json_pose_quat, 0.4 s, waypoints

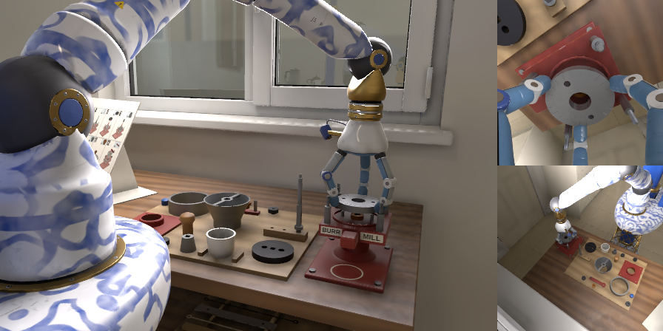R 504 -269 118, -1 1 -100, 52 -85 -1, 73, tips 0 -45 146, 39 22 146, -38 22 146. Camera -244 -387 352, 89 41 -23, 42 -91 0
{"arm": {"position": [0.504, -0.269, 0.118], "rotation": [0.004, -0.963, -0.271, 0.002], "gripper": 0.073, "thumb": [0.000, -0.045, 0.146], "index": [0.039, 0.022, 0.146], "middle": [-0.038, 0.022, 0.146]}}

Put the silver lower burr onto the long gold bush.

{"arm": {"position": [0.504, -0.269, 0.114], "rotation": [0.002, -0.963, -0.271, 0.001], "gripper": 0.058, "thumb": [0.000, -0.017, 0.138], "index": [0.004, 0.002, 0.132], "middle": [-0.005, 0.003, 0.132]}}
